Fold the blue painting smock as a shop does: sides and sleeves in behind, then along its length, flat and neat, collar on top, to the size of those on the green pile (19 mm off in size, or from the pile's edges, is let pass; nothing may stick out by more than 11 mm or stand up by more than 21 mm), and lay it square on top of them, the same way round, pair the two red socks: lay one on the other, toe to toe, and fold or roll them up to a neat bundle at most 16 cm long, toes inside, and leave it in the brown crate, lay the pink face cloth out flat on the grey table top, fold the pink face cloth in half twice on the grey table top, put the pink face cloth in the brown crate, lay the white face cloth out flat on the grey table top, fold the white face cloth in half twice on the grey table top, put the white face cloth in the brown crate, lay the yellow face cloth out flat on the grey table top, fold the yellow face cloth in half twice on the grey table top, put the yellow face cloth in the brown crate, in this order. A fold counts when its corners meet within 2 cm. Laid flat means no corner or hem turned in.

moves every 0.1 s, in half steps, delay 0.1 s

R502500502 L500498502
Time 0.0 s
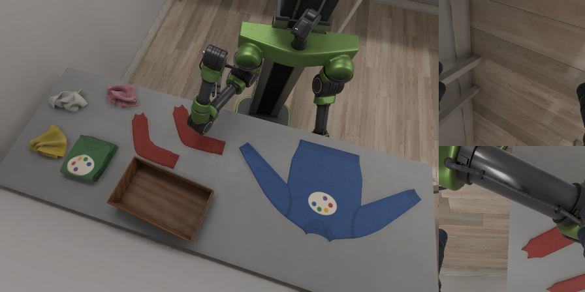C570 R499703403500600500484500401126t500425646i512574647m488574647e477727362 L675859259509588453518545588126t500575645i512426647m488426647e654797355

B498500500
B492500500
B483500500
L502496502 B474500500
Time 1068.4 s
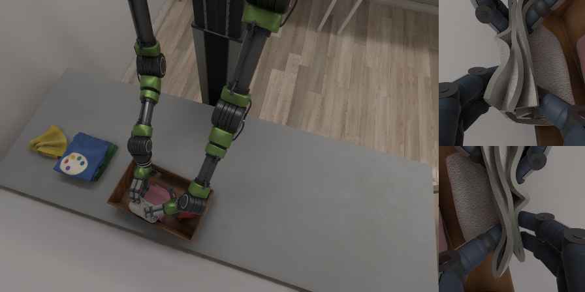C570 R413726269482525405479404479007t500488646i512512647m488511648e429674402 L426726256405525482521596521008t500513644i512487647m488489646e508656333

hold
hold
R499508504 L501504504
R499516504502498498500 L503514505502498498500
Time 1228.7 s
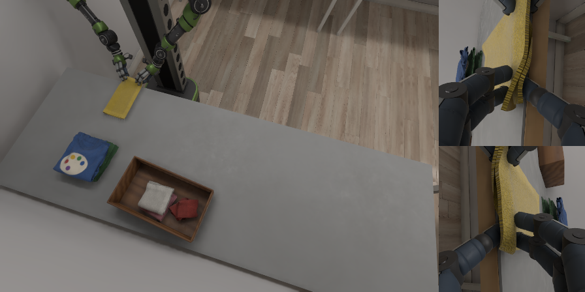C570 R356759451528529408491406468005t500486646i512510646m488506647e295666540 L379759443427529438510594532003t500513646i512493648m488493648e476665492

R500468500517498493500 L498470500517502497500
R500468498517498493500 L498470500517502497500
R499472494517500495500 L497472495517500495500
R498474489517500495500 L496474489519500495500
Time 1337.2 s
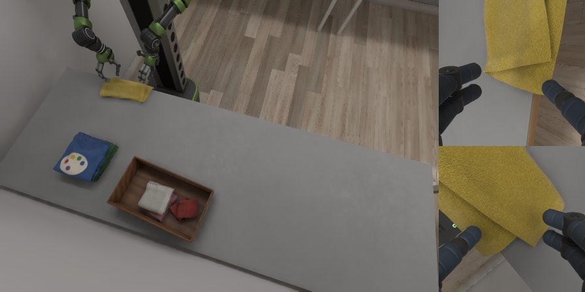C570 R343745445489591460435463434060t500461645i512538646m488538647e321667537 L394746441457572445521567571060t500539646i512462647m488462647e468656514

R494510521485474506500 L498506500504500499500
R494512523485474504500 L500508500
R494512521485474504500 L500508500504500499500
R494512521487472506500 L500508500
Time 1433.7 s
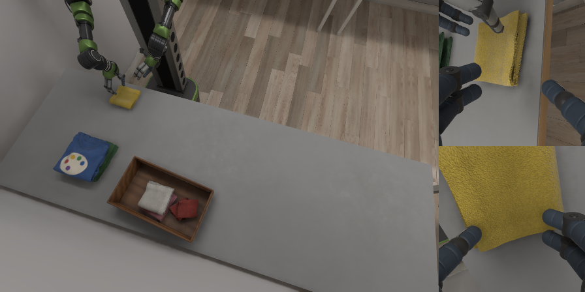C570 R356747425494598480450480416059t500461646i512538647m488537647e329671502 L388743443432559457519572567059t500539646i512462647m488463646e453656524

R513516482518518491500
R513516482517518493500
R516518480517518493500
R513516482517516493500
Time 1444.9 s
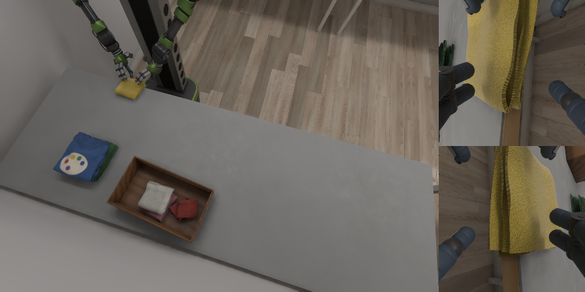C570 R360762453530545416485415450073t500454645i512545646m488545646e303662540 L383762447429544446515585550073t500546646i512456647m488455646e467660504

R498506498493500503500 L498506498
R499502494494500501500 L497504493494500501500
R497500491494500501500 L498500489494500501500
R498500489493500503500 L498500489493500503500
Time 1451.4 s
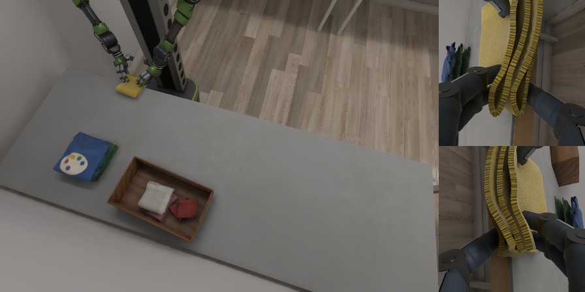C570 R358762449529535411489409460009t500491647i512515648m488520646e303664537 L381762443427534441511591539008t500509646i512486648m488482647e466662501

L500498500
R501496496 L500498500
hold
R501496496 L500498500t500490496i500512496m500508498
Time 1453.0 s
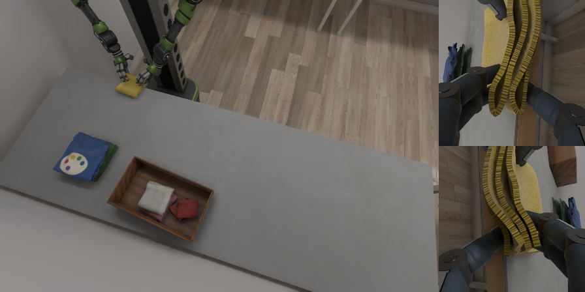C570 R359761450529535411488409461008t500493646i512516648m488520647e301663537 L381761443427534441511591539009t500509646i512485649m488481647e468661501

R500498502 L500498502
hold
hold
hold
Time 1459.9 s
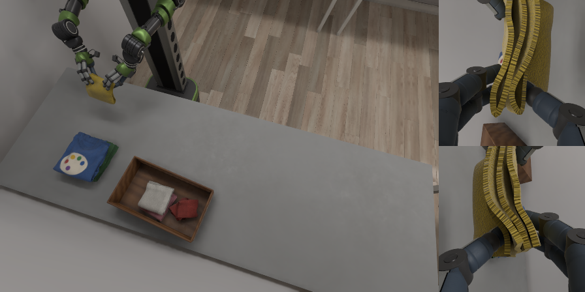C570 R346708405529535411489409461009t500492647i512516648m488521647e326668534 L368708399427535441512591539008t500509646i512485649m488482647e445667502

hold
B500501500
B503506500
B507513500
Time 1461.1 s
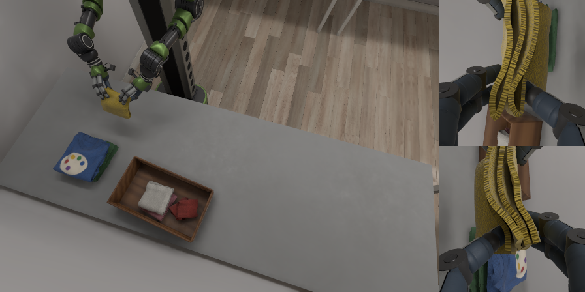C570 R370708383529535411489409461009t500492647i512516648m488521647e350668512 L392708377427535441512591539008t500509646i512485649m488482647e469667480

B530561500
B531562501
B530562501
B530561500
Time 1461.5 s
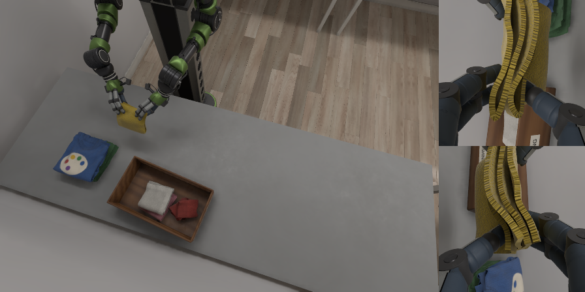C570 R392708363529535411489409461009t500492647i512516648m488521647e372668492 L415708356427535441512591539008t500509646i512485649m488482647e491667460

B529559500
B527555501
B525551501
B523546500
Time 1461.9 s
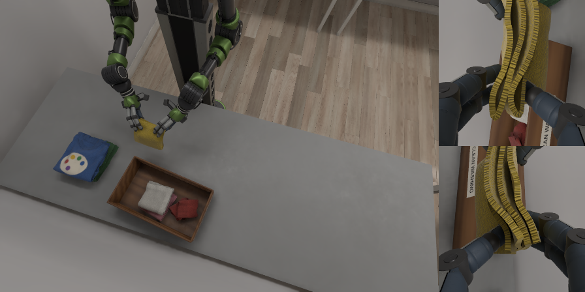C570 R414708343529535411489409460009t500492647i512516648m488521647e394668472 L436708337427535441512591539008t500509646i512485649m488482647e512667441

R497498506 B520540500
B516533500
B513526500
B509519500
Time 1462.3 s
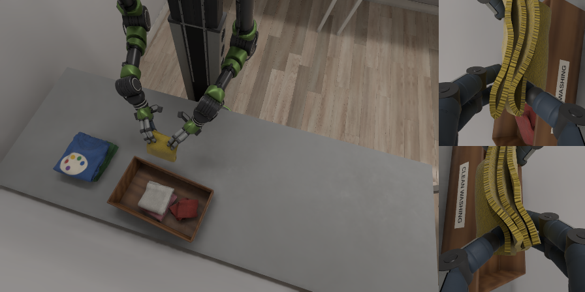C570 R430708328529535411489409460009t500492647i512516648m488521647e411668457 L453708322427535441512591539008t500509646i512485649m488482647e529667425

B505512500
hold
hold
hold
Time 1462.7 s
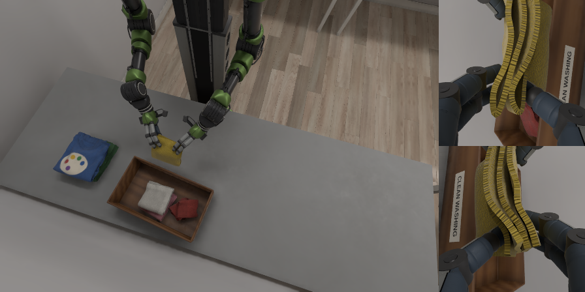C570 R434708325529535411489409460009t500492647i512516648m488521647e413668455 L456708319427535441512591539008t500509646i512485649m488482647e532667423

hold
hold
hold
R497500483 L495500483
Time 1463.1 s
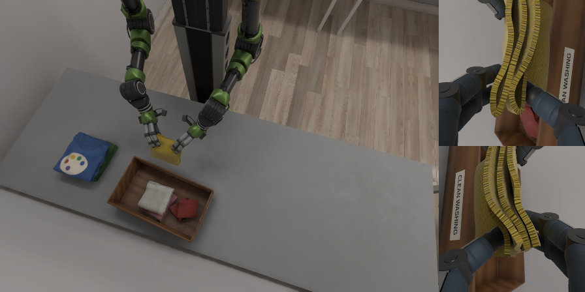C570 R433708326529535411489409461009t500492647i512516648m488521647e413668455 L455708320428535441512591539008t500509646i512485649m488482647e531667423

R487500469 L487500469
R481500458 L481500458
R479500456500502500500 L479502456500502500500
R482502454 L480502454
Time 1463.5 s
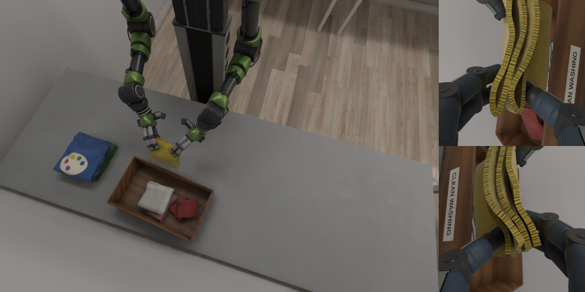C570 R431708321529535411489409461009t500492647i512516648m488521647e414669450 L454708315427535441512591539008t500509646i512485649m488482647e529668419

R481500456 L482500454
R483500457 L482500454
R483500457 L481500456
R483500457500502500500 L481500456
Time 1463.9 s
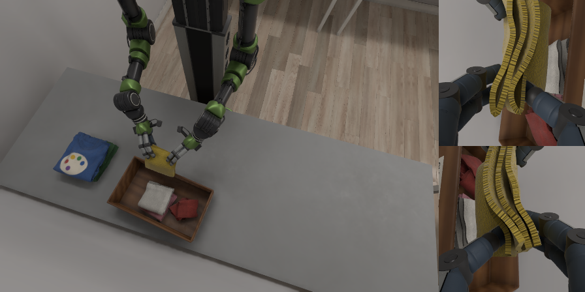C570 R428709312529535411488409461009t500493647i512516648m488521647e414671440 L450709305427535441512591539008t500509646i512485649m488482647e524670408

R481500458 L481500456
R481500456 L481500456500502500500
R481500456 L481500456
R481500456500502502500 L481500456
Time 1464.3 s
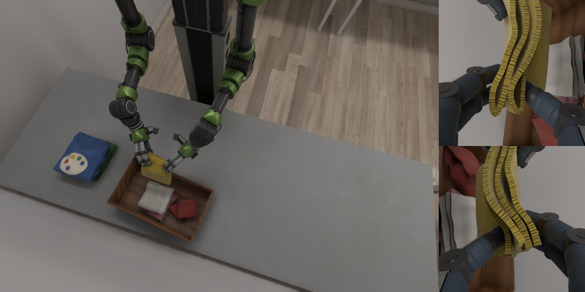C570 R425709305528535411488409461009t500493647i512516648m488521647e414671434 L447709298427535442512591539008t500509646i512485649m488482647e521671402

R483500458 L481500456
R484502461498502502500 L482502460
R486506465 L484506465498500502500
R485508469 L485508467
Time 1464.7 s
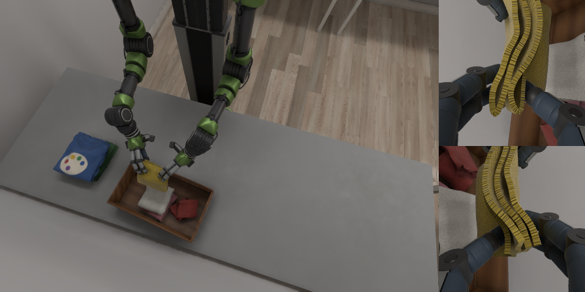C570 R421710296527535410488409461009t500493647i512516648m488521647e413671426 L443710290426535442512591539008t500509646i512485649m488482647e518671394

R485508469496500501500 L487510469496502501500
R485510469 L487510469
R485510469496502501500 L487510469496500501500
R487510469 L485508467
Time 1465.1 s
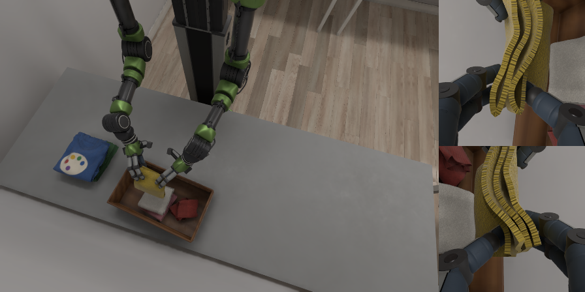C570 R418712289527533409489408463009t500493647i512516648m488521647e412670419 L440712283425533442512592537008t500508646i512485649m488482647e514670387

R487510469496502501500 L485510469496500501500
R487510469 L485508469
R487510471 L487510469
R485508469498500502500 L487508467496502501500
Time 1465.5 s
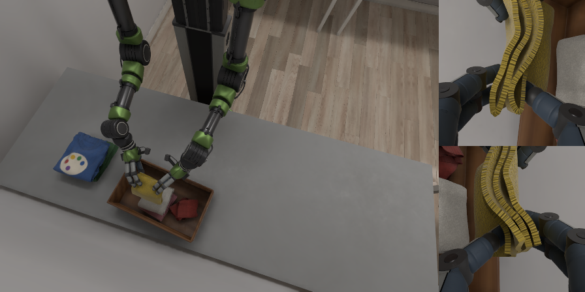C570 R416714283526531409489407465009t500493647i512517648m488521647e411670413 L437714277425531441511593535008t500508646i512485649m488482647e512669381

R485510469496500501500 L487510467
R485510469496502501500 L487510467
R487510471 L487510469496500499500
R490512476498502502500 L490512476
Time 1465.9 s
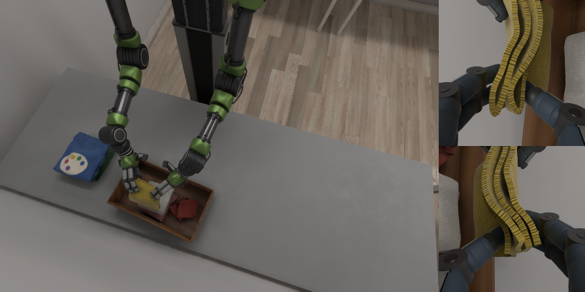C570 R414716278526530408489406467009t500493647i512517648m488521647e410669408 L435716271424530442511594533008t500508646i512485649m488482647e510668376

R493514483 L491514482496500501500
R494518487496502501500 L494518487
R496518489 L494518487498502502500
R496520489498502502500 L496520487498502502500
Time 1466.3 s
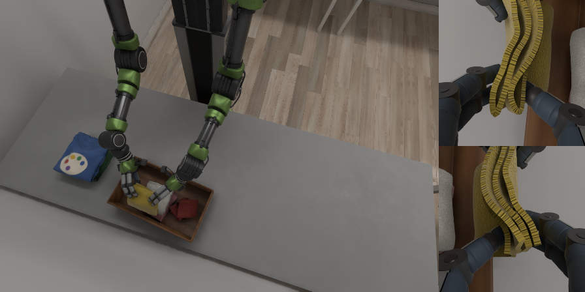C570 R412718274524529407489406468009t500493647i512517648m488521647e410668404 L433719267424528441510594532008t500508646i512484649m488482647e508666372

R496518489498502502500 L496520487
R496520489 L496520487496502499500
R494518489496500501500 L496518487
R495516493498500502500 L497516491
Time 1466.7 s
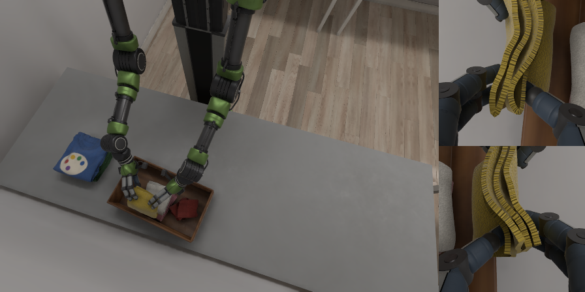C570 R411722272523527407489405470009t500493647i512517648m488521647e409667401 L432722264423527442510595530008t500508646i512484649m488482647e506665368

R498516498 L498514498
R502514500 L500514502i500511496m500506498
R502512502 L500514502t500491497i500512496m500507498
R502512502502500500500 L500514502t500493497i500510496m500506498
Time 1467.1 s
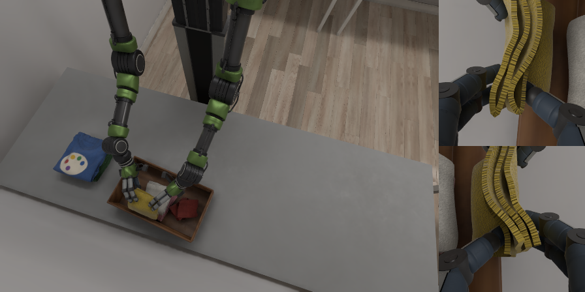C570 R410726270523527406490405471009t500493647i512517648m488521647e409666398 L432726263423527442511595529008t500508646i512485649m488482647e505663365

R500514502 L500512502502500500500
R500514502 L500514502t500492497i500511496
R500514502500500498500 L502514502t500491497i500512496m500507498
R502512502 L502514502t500492497
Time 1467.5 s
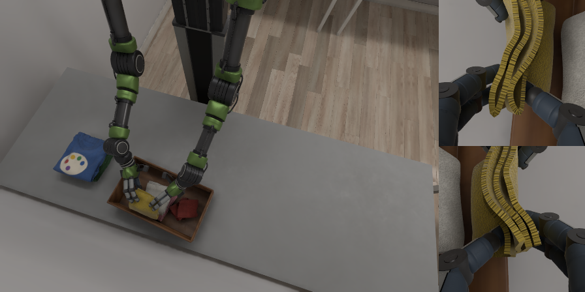C570 R410729270523527407490405470009t500493647i512517648m488521647e408665397 L432729263423527442511595530008t500508646i512484649m488482647e504663363

R502512502 L502512502t500493497i500511496m500506498
R502508502 Lt500492497
Lt500491496i500512496m500507498
Lt500490495i500513495m500508497
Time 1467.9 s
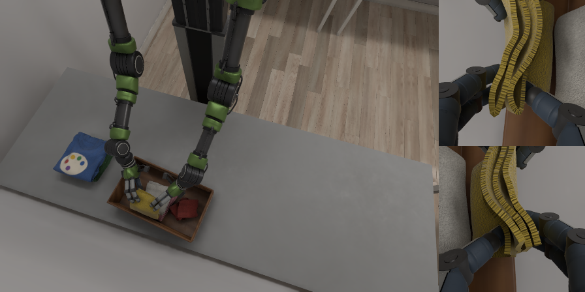C570 R410731270523527407489405470009t500493647i512517648m488521647e408665396 L432731263423527442511595530008t500508646i512484649m488482647e504662362

Lt500489495i500514495m500509497
Lt500488495i500515495m500510497
R500498502 Lt500487494i500515494
Lm500510497
L501498504
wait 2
L500496502
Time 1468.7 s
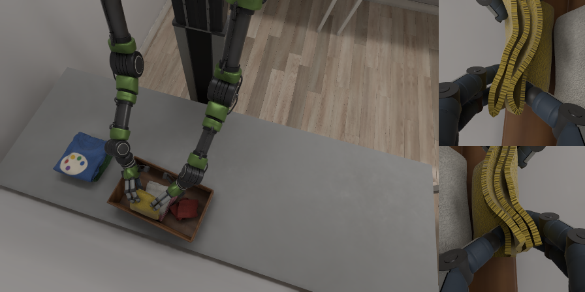C570 R410731270523527407489405470009t500493647i512517648m488521647e408665396 L432731263423527442511595531007t500508646i512485649m488482647e504662362

hold
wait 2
R501500504504500499500 L501500504502500498500
R503504507506500499500 L503504507507500497500
R503506509509500497500 L503506509509500497500
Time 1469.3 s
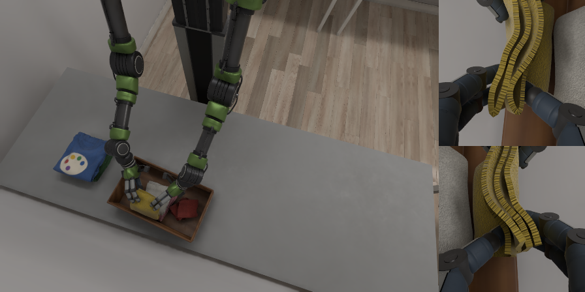C570 R410731271524529407489406468009t500493647i512517648m488521647e408665396 L432731263423528442511594532007t500508646i512485649m488482647e504662362

R503508509509500497500 L503508509509500497500
R503508509509500497500 L503508509509500497500
R503508509509500497500 L503508509509500495500
R503508509511500496500 L503508509509500495500
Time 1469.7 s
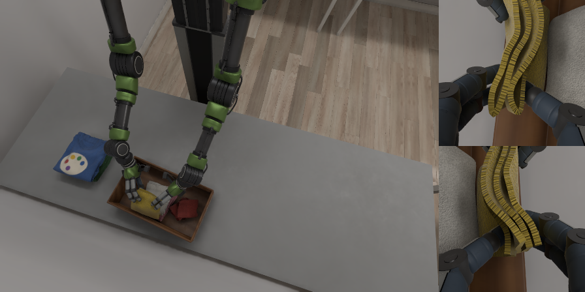C570 R411733272524533409487408463009t500493647i512517648m488521647e408665395 L432733264424533444512592537007t500508646i512485648m488483647e504662362

R502506511511500496500 L504508511511500496500t500490496i500512496m500507498
R504506511513500496500 L504506513513500496500t500493498i500510497m500505499
R504506513513500496500 L504506513513502494500
R504506511513500494500 L504506513513502494500m500505498
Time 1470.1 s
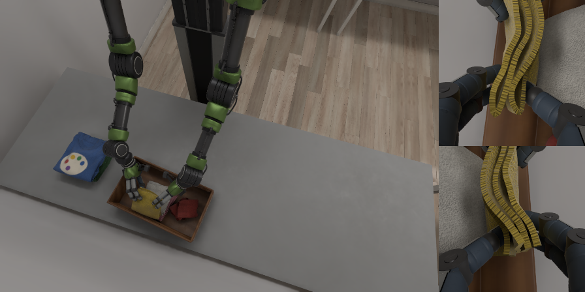C570 R411735273525539411485411457009t500493647i512516648m488521647e408664395 L433735266425539446515589543008t500509646i512485649m488482647e503662361

R504508513513500494500 L504506511513500494500
R504508513513500494500 L504508511513500496500
R502506511513500496500 L504506511513500496500
R503502509 L503504509
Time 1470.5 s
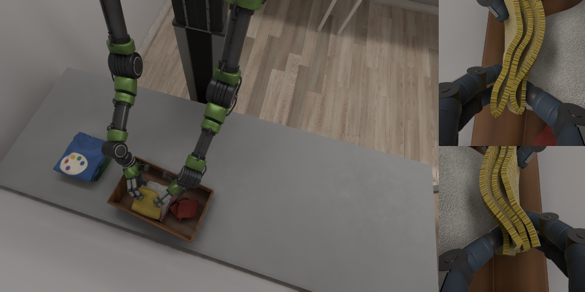C570 R412737275526545415482416449009t500493647i512516648m488521647e408664394 L433736268426545450518585550008t500509647i512485649m488482647e503661360

R501500504504500499500
hold
hold
hold
hold
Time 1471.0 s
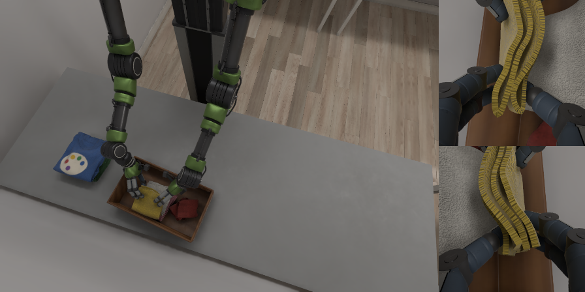C570 R412737276526548416482417447009t500493647i512516648m488521647e407664393 L433737269426547451519583552008t500509647i512485649m488482647e503661359

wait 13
R501500506504500499500 L501500506504500499500
R503504509509500497500 L503502509509500497500
R502504511511500496500 L504504511511500496500
R504506511511500496500 L504506511511500496500
R504506511511500496500 L504506511513500496500
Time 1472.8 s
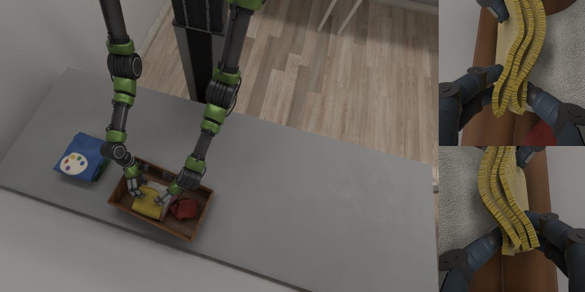C570 R412738277527551418481420444009t500492647i512516648m488521647e407663392 L434738270427550453520581556008t500509647i512485649m488482647e502660359

R504506511513500496500 L502506511513500496500t500492496
R504506511513500496500 L504506511513500496500
R502506511513500496500 L504506511511500496500
R502504511511500496500 L504504511511500496500
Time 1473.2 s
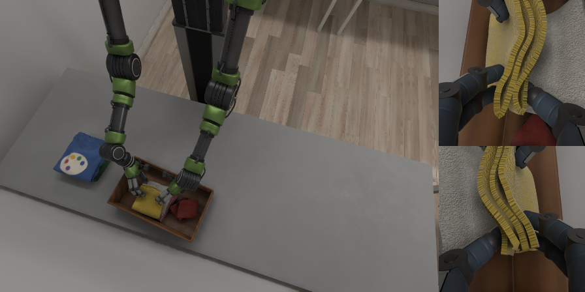C570 R413739279528556422479424438009t500492647i512516648m488521647e407663391 L434739271428555457522576562008t500509647i512486648m488483647e502659357

R502504511511498496500 L502504513511498496500
R502504511511498496500 L502504513511498496500
R502504511511498496500 L502506513511498496500
R502504511511498496500t500510495i500491497m500495498 L504504511511498496500
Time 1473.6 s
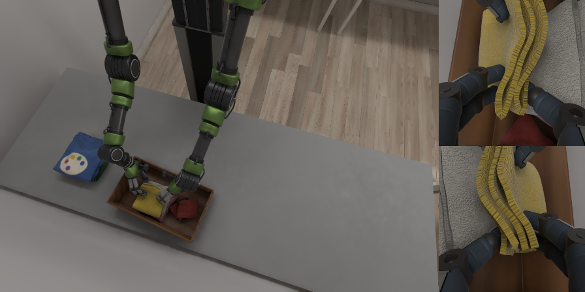C570 R413741280531561427477430432009t500492647i512516648m488521647e406661388 L435741273430560461523570567008t500510647i512486648m488483646e501658355

R503504509511498496500t500509496m500496499 L505504509511498496500
Rm500496499 L503502507
R501500504t500510495i500490497m500495499
R501500504t500511495m500494499 L501498504
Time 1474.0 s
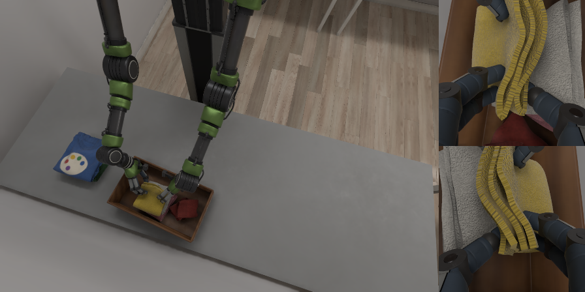C570 R414742281533564430477434429009t500492647i512515647m488520646e406660386 L435742274432564464524566571008t500510647i512486648m488483646e500658354

Rt500512494i500489496m500493498
Rt500514493i500488496m500493498
Rt500515493i500487496m500492498
hold
